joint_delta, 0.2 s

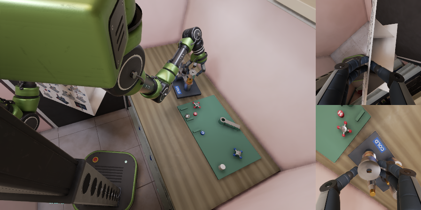R joints 30 30 85 -40 -102 -117, 531 -561 1026, -2 1 -100, 29 96 0, 41, tips 0 -29 145, 12 29 146, -12 28 147. L joints -8 -4 142 -5 -103 160, 406 223 1072, -4 29 -96, 94 -32 -13, 0, tips 0 7 144, 12 -6 146, -12 -7 146. Torso joints 702. Base. Camera -175 -321 1671, 56 -4 -82, 5 -100 8

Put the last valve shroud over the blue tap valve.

R501485490506523520485t500511497i500490498m500491498 L499501501499499500500t500475485i500522487m500523487 B500500500
